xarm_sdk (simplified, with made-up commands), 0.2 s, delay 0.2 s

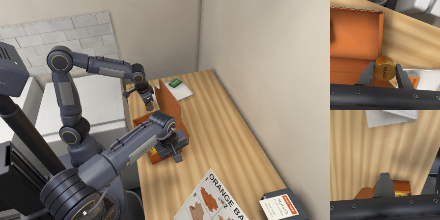R 405 -172 202, 21 1 -98, -98 0 -21, 0. L 438 213 126, 14 1 -99, 0 100 1, 44. Base. Camera 209 -588 933, 26 65 -72, 90 -43 -6
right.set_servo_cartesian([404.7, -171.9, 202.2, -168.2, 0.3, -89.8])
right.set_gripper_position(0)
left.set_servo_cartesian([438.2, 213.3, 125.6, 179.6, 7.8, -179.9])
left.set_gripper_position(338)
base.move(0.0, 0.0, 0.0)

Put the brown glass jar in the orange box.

right.set_servo_cartesian([404.6, -172.9, 202.1, -168.1, 0.4, -89.8])
left.set_servo_cartesian([456.2, 149.3, 123.1, 179.8, 8.0, -180.0])
left.set_gripper_position(300)
base.move(-0.1, -0.1, 0.0)
